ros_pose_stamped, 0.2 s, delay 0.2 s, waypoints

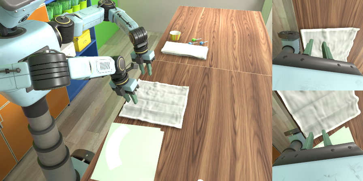R 376 205 87, 20 26 -94, 98 -10 18, 30. L 338 441 86, 18 9 -98, 98 -9 17, 30. Camera 757 -472 718, -37 71 -60, 89 45 -2
right_pose: {position: {x: 0.3762, y: 0.2052, z: 0.0868}, orientation: {x: -0.723, y: -0.671, z: -0.164, w: 0.028}}
right_gripper: {position: 0.0298}
left_pose: {position: {x: 0.3385, y: 0.4408, z: 0.0858}, orientation: {x: 0.731, y: 0.675, z: 0.097, w: 0.026}}
left_gripper: {position: 0.0304}

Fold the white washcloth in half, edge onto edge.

right_pose: {position: {x: 0.3301, y: 0.2026, z: 0.0763}, orientation: {x: -0.658, y: -0.749, z: -0.080, w: 0.001}}
left_pose: {position: {x: 0.2930, y: 0.4309, z: 0.0764}, orientation: {x: 0.661, y: 0.748, z: 0.049, w: 0.029}}
